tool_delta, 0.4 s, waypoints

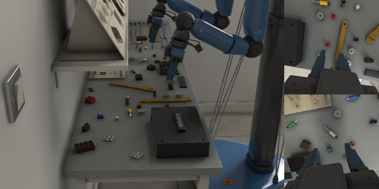R 47 594 1975, -25 97 0, -4 -1 100, 63. L 107 592 1452, -24 97 -7, -4 6 100, 31. Base. Camera 1505, 0 42 91, 100 1 0

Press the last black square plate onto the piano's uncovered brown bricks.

R503498502500500500500 L503498503500499500500 B554529505
